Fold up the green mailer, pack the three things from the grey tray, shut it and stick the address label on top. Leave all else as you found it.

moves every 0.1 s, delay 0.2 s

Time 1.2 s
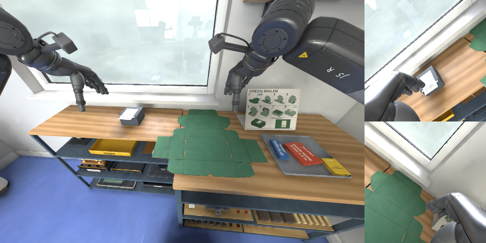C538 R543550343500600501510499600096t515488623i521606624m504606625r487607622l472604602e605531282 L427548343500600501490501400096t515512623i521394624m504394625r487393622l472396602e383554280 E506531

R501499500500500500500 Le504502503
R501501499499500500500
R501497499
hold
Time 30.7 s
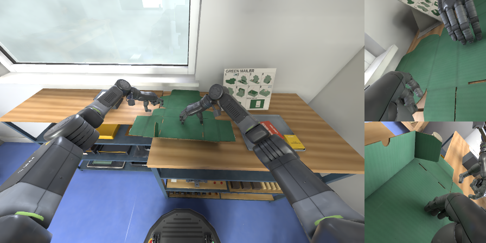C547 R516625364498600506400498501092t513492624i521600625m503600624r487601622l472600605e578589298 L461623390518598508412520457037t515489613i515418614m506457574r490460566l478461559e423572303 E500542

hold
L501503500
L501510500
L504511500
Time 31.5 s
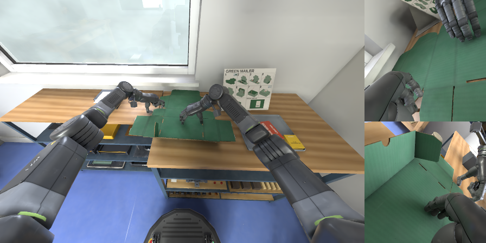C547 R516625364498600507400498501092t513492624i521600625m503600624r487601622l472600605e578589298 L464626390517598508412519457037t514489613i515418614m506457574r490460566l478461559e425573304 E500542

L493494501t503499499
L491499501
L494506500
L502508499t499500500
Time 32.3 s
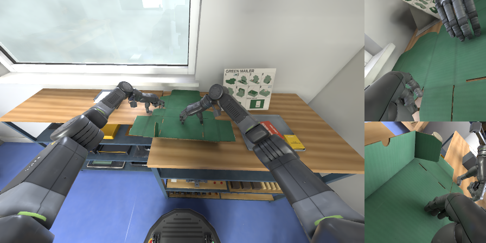C547 R516625364498600507400497501092t513492624i521600625m503600624r487601622l472600605e578589298 L464626390518598509412520457037t514489612i515418614m506457574r490460566l478461559e425574303 E500542

L500495498507500484500
L499493498508500482500
L499491498509500482500t503498500
L499489498509500482500
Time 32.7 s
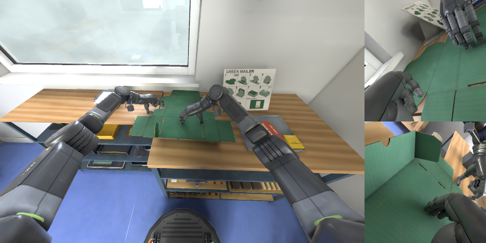C547 R516625364497600507400497501092t513492624i521599625m503600624r487601622l472600605e578590298 L464624390536592517417540460038t513490613i515418614m506457574r490460566l478461559e419579300 E500542

L500486498508500481500t504497499
L503483498507500485500
L508482498504500492500t503496499
L514480499500500499500
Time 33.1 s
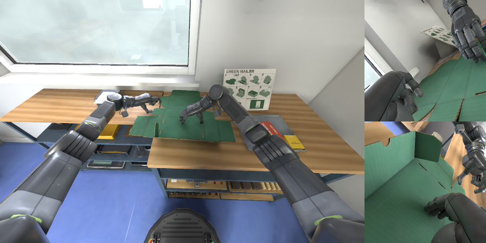C547 R516625364497600506400497501092t513492624i521599626m503599624r487601622l472600605e578590298 L463618390556578528430563466038t514490613i515418614m506457574r490460566l478461559e417585296 E500542

L519480500497499504500
L521484500496497508500
L521492501495497510500
L520497501493497512500
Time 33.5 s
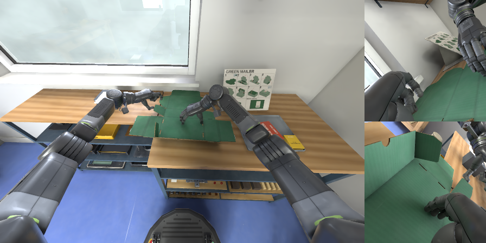C547 R516625364497600507400497501092t513492624i521599625m503600624r487601622l472600605e578590298 L468611390551582526427558463035t515487612i515418614m506457574r490460566l478461559e414583296 E500542

L520499501493497512500e502481509
L520499501494495512500t501500500
L523501501494494511500t501501500
L526502500495493509500t500501500
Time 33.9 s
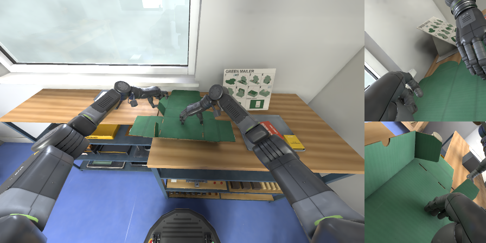C547 R516625364497600506400497501092t513492624i521600625m503600624r487601622l472600605e578589298 L475611390536591520421541455035t516487612i515418614m506457574r490460566l478461559e414575299 E500542

L525504500496492506500
L524506500497492504500
L524508500498493504500
L522510500498495504500t500500501
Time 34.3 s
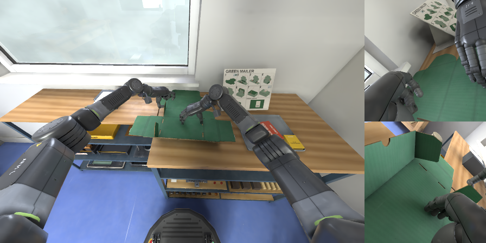C547 R516625364498600507400497501092t513492624i521600625m503600624r487601622l472600605e578589298 L484613390525595517423530444037t516489612i515418614m506457574r490460566l478461559e418571302 E500542

L520513499498497503500t499500501e514496506
L517515499498499502500t499500500
L514516499
L510516499
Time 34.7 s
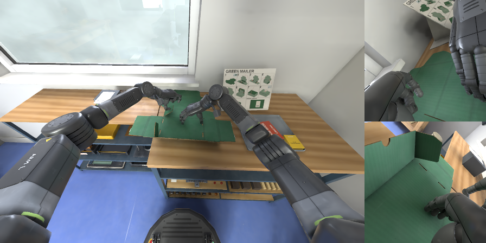C547 R516625364498600507400497501093t513492624i521600625m503600624r487601622l472600605e578589298 L492618390520597515424525440037t515489613i515418614m506457574r490460566l478461559e423570304 E500542

L507513499t500499500
L504509500
L502505500
L497497500
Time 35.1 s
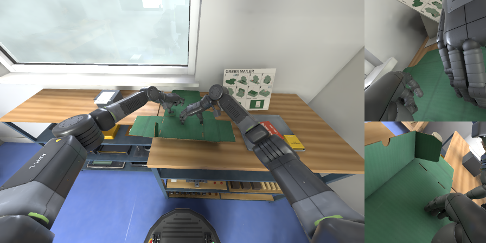C547 R516625364498600507400497501093t513492624i521600625m503600624r487601622l472600605e578590298 L495623390519597515424524440036t515488612i515418614m506457574r490460566l478461559e427573304 E500542

L492487500
L483477501501501499500t501501500
L473473501503503497500
L465476501504506495500
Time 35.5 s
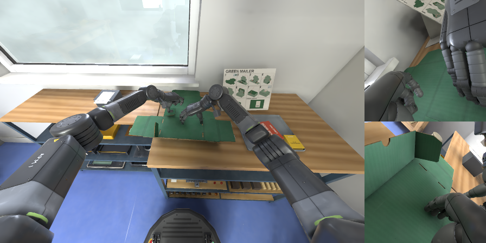C547 R516625364497600506400497501093t513492624i521600625m503600624r487601622l472600605e578589298 L492619390519597515424525440036t515488612i515418614m506457574r490460566l478461559e423571304 E500542

L461483500504509493500
L469490499503509494500
L484496499
hold
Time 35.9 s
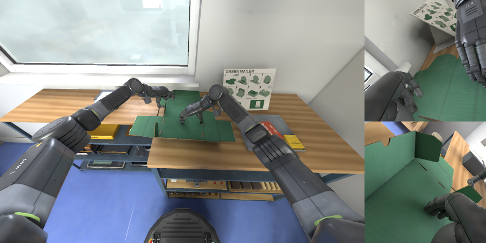C547 R516625364498600507400497501092t513492624i521600625m503600624r487601622l472600605e578589298 L478611390529594518421534450037t515489612i515418614m506457574r490460566l478461559e416573300 E500542

hold
L501499500500500500500
hold
hold
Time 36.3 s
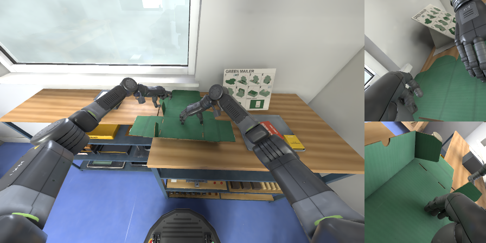C547 R516625364498600507400497501093t513492624i521600625m503600624r487601622l472600605e578589298 L477611390530594518420535451037t515489612i515418614m506457574r490460566l478461559e415573300 E500542

L482495495500502501500e488494496
L463491489499505502500
L454495480499509503500
L458504472498514504500
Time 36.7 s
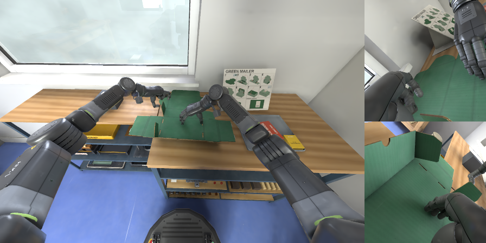C547 R516625364498600506400498501093t513492624i521600625m503600624r487601622l472600605e578590298 L470610388529594517418533453037t515489612i515418614m506457574r490460566l478461559e411572298 E500542

L460510469498516506500
L462511468498517506500
L463512468497517506500
L464514469497516506500e485498490
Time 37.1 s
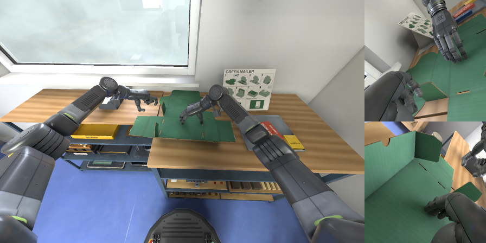C547 R516625364497600507400497501093t513492624i521600625m503600624r487601622l472600605e578590298 L453613376525596510408527471037t515489612i515418614m506457574r490460566l478461559e402573293 E500542

L469522474498513505500e489501492
L476528480498511504500e495506494
L488521488e500506498
L496509496
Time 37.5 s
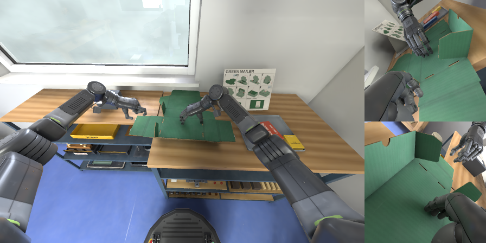C547 R516625364498600507400497501092t513492624i521599625m503600624r487601622l472600605e578590298 L440621365519598503403520488037t515489612i515418614m506457574r490460566l478461559e397573289 E500542

hold
hold
hold
L502506500
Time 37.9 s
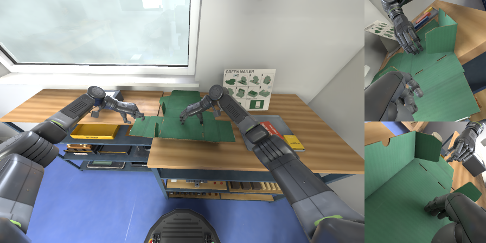C547 R516625364497600507400497501093t513492624i521599625m503600624r487601622l472600605e578590298 L439624364519598502402519490037t515489612i515418614m506457574r490460566l478461559e397574289 E500542

L504511500
L509510499
L513502499
L510496499
L503492500
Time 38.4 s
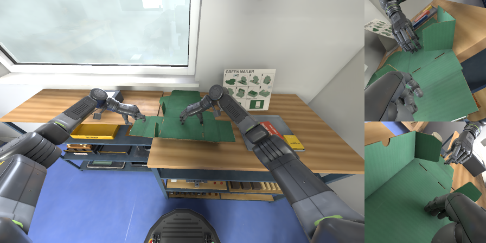C547 R516625364497600507400497501092t513492624i521599625m503600624r487601622l472600605e578590298 L441627363519598502402519490037t515489612i515418614m506457574r490460566l478461559e398576289 E500542

L496493500
L491497501t500498500
L492503501
L499508500
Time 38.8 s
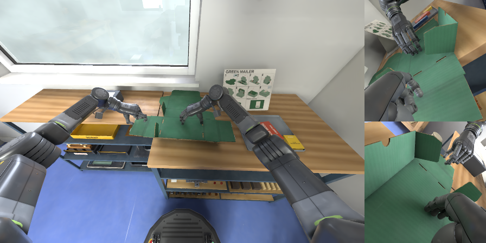C547 R516625364497600507400497501093t513492624i521599625m503600624r487601622l472600605e578590298 L441625363519598502402519490037t515489612i515418614m506457574r490460566l478461559e398575289 E500542

L507506499
L511502499500500499500
L508497500501500495500t500501500
L503495500501500490500
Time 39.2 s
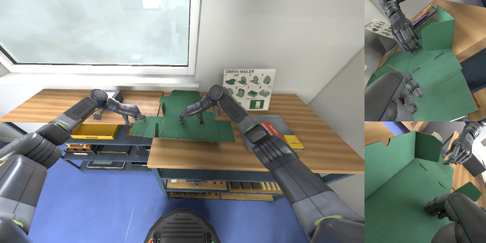C547 R516625364497600507400497501093t513492624i521599625m503600624r487601622l472600605e578590298 L441627363519598502402519490036t515488613i515418614m506457574r490460566l478461559e399577289 E500542

L501493500502500485500
L499492499502500482500t500498499
L498490499502501481500t500497499
L498490499502501480500
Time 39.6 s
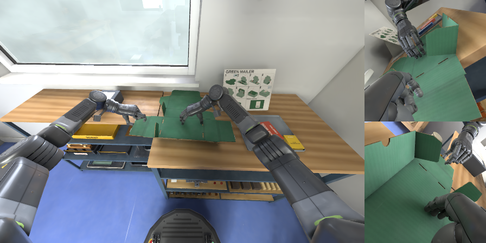C547 R516625364497600507400497501092t513492624i521599625m503600624r487601622l472600605e578590298 L442625363534594504407534490039t515491613i515418614m506457574r490460566l478461559e399580287 E500542

L499489500502500480500
L499488500501500481500
L502486500501500488500t500498500e502501502
L506485499
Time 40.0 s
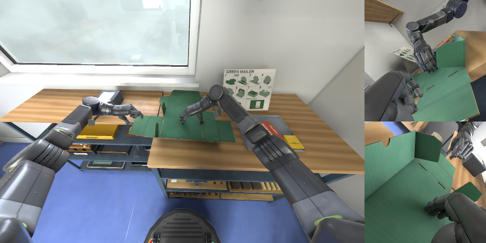C547 R516625364497600507400497501092t513492624i521599625m503600624r487601622l472600605e578590298 L441621363558581506419558492037t515489612i515418614m506457574r490460566l478461559e402583288 E500542

L510483499
L514481499500501500500
L519482499499501505500
L524484499499501511500t500497500
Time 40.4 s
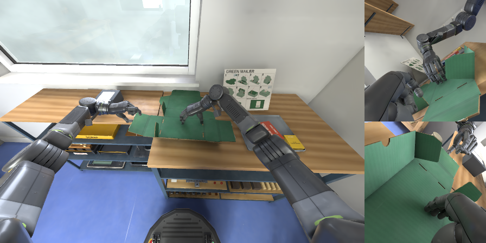C547 R516625364497600507400497501092t513492624i521599625m503599624r487601622l472600605e579590298 L442614363563577507423564492037t515489612i515418614m506457574r490460566l478461559e400582287 E500542

L528489498499503516500
L530494498499504517500
L530499497499505512500e505489509
L528501497499505506500
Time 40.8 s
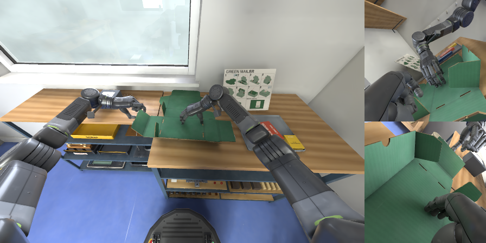C547 R516625364497600507400497501093t513492624i521599625m503600624r487601622l472600605e579590298 L450609363549587504413549494036t515488612i515418614m506457574r490460566l478461559e398577288 E500542

L525501497500505501500t501499500
L525502497500505498500
L525504497500505497500
L526506497500504497500
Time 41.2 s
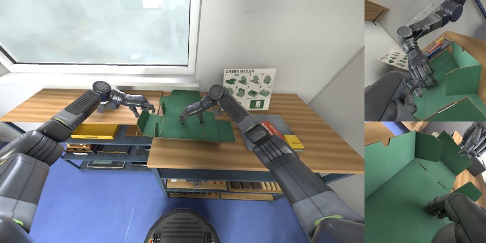C547 R516625364498600507400497501093t513492624i521600625m503600624r487601622l472600605e578590298 L460609361542591500409542499036t515488612i515418614m506457574r490460566l478461559e401576291 E500542

L524509497500502497500
L521510497500501497500
L513507498
L504502500
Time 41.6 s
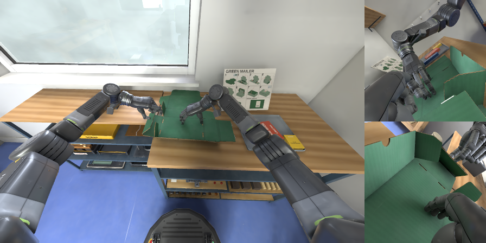C547 R516625364497600507400497501093t513492624i521600625m503600624r487601622l472600605e578590298 L470612360546589498411546503036t515488612i515418614m506457574r490460566l478461559e406580292 E500542

L491494501500500501500t501500501
L480489502500499502500t500500501
L470488504500496504500e485487495
L466495504500494505500e482488492
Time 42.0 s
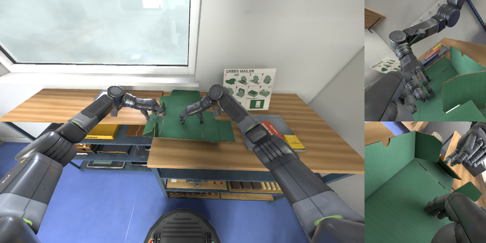C547 R516625364497600507400497501093t513492624i521600625m503600624r487601622l472600605e578589298 L469612360546589498411546504036t516488612i515418614m506457574r490460566l478461559e404579292 E500542

L464512505500493507500
L467528504500494509500
L479524503499496507500
hold
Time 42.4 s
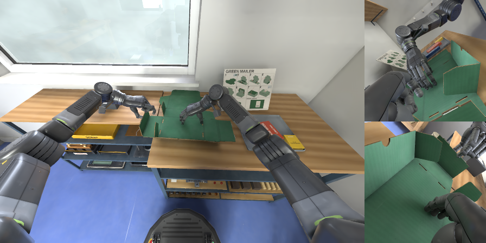C547 R516625364497600507400497501093t513492624i521600625m503600624r487601622l472600605e578590298 L455613362538592501408539496036t515488613i515418614m506457574r490460566l478461559e399576289 E500542

L500500500500500501500t500501500
hold
hold
L511515499500500504500
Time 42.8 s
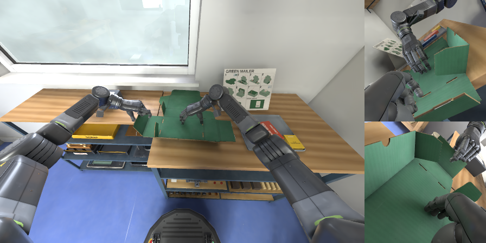C547 R516625364497600507400497501093t513492624i521600625m503600624r487601622l472600605e578589298 L451618362534594502406534494036t515489613i515418614m506457574r490460566l478461559e399577289 E500542

L520528497500500507500
L526524496500500506500
L523508497500500502500
L516501498500500497500
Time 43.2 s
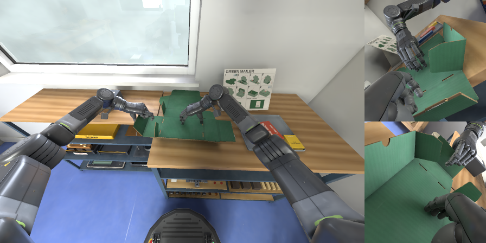C547 R516625364497600507400497501093t513492624i521600625m503600624r487601622l472600605e578589298 L456625362529596502404529494037t515489613i515418614m506457574r490460566l478461559e401579289 E500542

L506499499500500493500t500499499
L503496499500499492500t500497499l501501501e498503497
L503493499500499494500t500496499e497500498
L506490499500499501500l501502501
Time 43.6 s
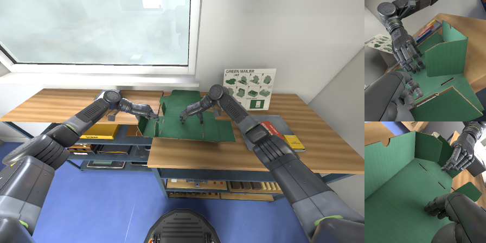C547 R516625364497600507400497501092t513492624i521599626m503599624r487601622l472600605e579589298 L460624361533595502406533495039t515491613i515418614m506457574r490460566l478460559e401580289 E500542

L509489499499500509500t500495499
L512487499499500515500t500495498
L514487499499500518500t500494498
L515488500499499519500l501502501
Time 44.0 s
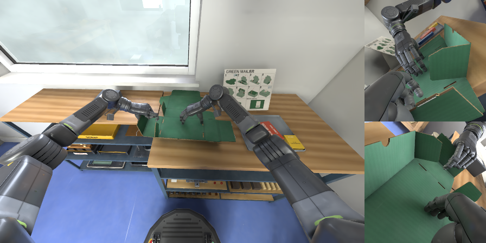C547 R516625364497600506400497501093t513492624i521599626m503599624r487601622l472600605e579590298 L461621361526596501404526494039t515491613i515418614m506457574r490460566l479460560e401576291 E500542

L516489500498499519500t501493498
L517490500498499519500
L516491500498499519500e518477516
L507493500498499519500t501493498
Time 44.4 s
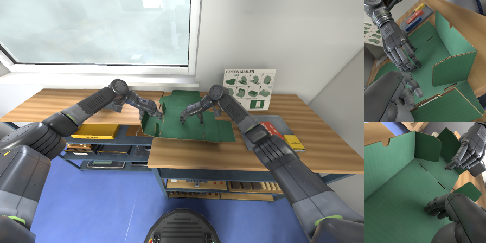C547 R516625364497600507400497501093t513492624i521599626m503599624r487601622l472600605e579590298 L464617361499600501400500494039t515491613i515418614m506457574r490460566l479461560e405567296 E500542

L499492501497499518500t501492497l500502501
L499482501498499511500
L501468501499499503500
L494460501500499493500t500499500
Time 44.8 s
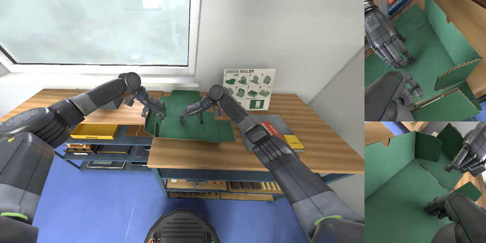C547 R516625364497600507400497501093t513492624i521600625m503600624r487601622l472600605e578590298 L464614361474597499404474495033t515485611i515418614m506457574r490460566l479462560e410560300 E500542

L484460501500499487500t500501501l500499500
L485474501500500489500t500502501
Lt500504502
L500499500l500499499
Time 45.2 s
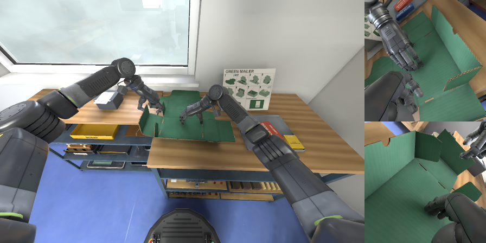C547 R516625364498600507400498501093t513492624i521600625m503600624r487601622l472600605e578590298 L460599361484599499401484493032t515484611i515418614m506457574r490460566l479462560e405556298 E500542

Lt500503501
hold
hold
hold
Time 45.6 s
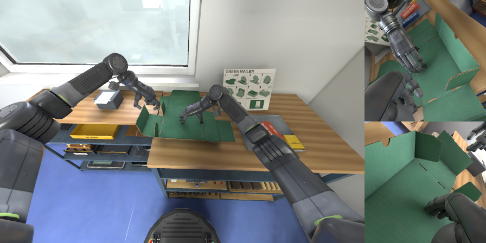C547 R516625364498600507400497501093t513492624i521600625m503600624r487601622l472600605e578590298 L460598361486599499401486494036t515488613i515418614m506457574r490460566l479461560e405557298 E500542

Lt500502503i500497504m500500504r500500501
Lt501509508i501489509m499497520r500501514l501502505
Lt499516511i503482510m498477542r499489539l501500525
Lt500519508i505482506m498445545r497455554l497476546
Lt499514502i505491502m499447529r498439540l492441539
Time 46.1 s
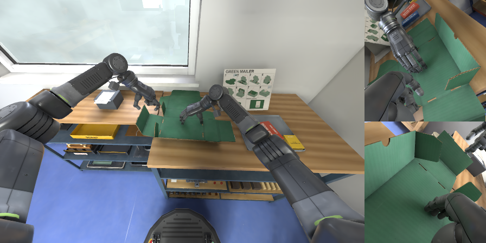C547 R516625364497600507400497501093t513492624i521600625m503600624r487601622l472600605e578590298 L460598361486599499401486494062t515501623i517402624m505447607r489458593l480464575e405557298 E500542

Lt501506500i503497501m500463509r499450517l492437517
Lt500504499i501498500m500482500r500471500l497461499
Lr500487498l500486495
Lr500493499l500495498
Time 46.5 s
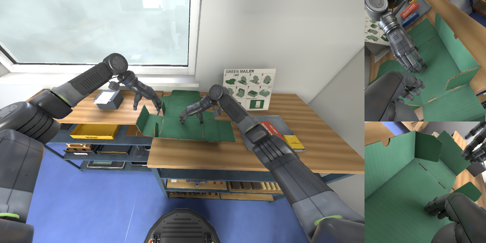C547 R516625364497600507400497501093t513492624i521600625m503600624r487601622l472600605e578590298 L460598361486599499401486494096t516511623i521395624m504397626r488398622l472400605e405557298 E500542

Ll500496498
Ll500497498
L498500500501500496500e493501495
L494502499503499488500e483508489
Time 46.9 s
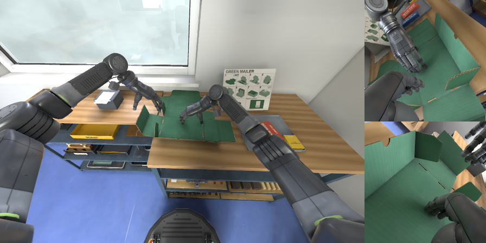C547 R516625364497600507400497501093t513492624i521600625m503600624r487601622l472600605e578590298 L460598361486599499401486494096t515512623i521394624m504394625r487393622l472397603e405557298 E500542

L491503498505499482500
L490504498505500481500
L490504499505500481500
L491505499504500481500
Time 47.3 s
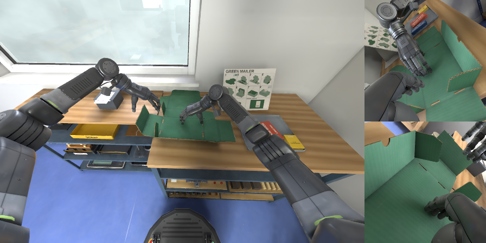C547 R516625364498600507400497501093t513492624i521600625m503600624r487601622l472600605e578590298 L457599361510599505401511493096t515513623i521394624m504394625r487393622l473399604e397562292 E500542

L492506499504500481500
L493508499504500481500
L494510499503500481500
L495512499502500480500
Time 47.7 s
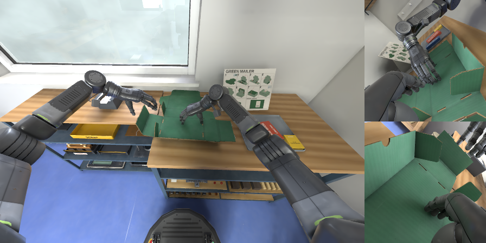C547 R516625364497600507400497501093t513492624i521600625m503600624r487601622l472600605e578590298 L455601361534594511406534495096t515513623i521394624m504394625r487393622l473399604e392571285 E500542

L496514499502500480500
L497516499501501481500e505522494
L498517499501501481500e510522497
L499517499501501481500e516527499
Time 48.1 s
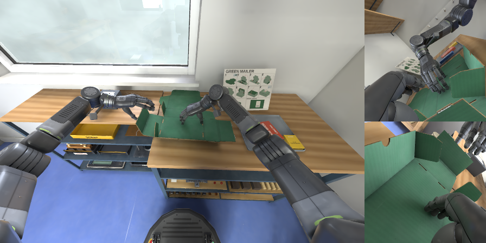C547 R516625364497600507400497501093t513492624i521600625m503600624r487601622l472600605e578590298 L454606360559580513420559496096t515513623i521394624m504394625r487393622l473399604e393581282 E500542

L506517498500502485500e520528501
L517516497500504493500e521522504
L522511498500504499500e516513505
L521503498500503501500
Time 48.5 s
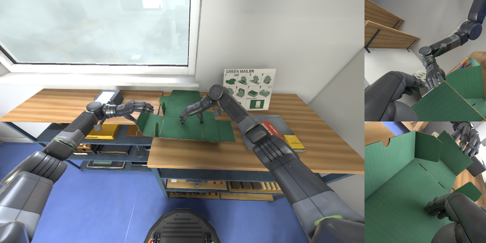C547 R516625364497600507400497501093t513492624i521599625m503600624r487601622l472600605e578590298 L456613359574566512433575499096t515513623i521394624m504394625r487393622l473399604e400591282 E500542

L517494498499503501500
L514485498500503500500
L515479498500503500500
L517478498500503500500t500498501
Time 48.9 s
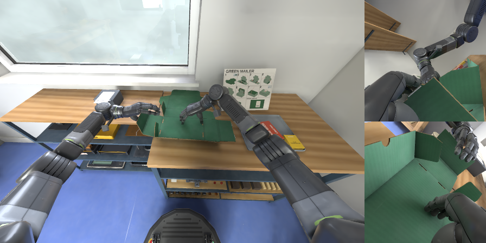C547 R516625364497600507400497501093t513492624i521599625m503600624r487601622l472600605e578589298 L463611358574567508433574502096t515514622i521394624m504394625r487393622l473399604e403592284 E500542

L519479498500503500500t500497501
L520483498t500495502
L521485499500501500500
L521488499t501494502
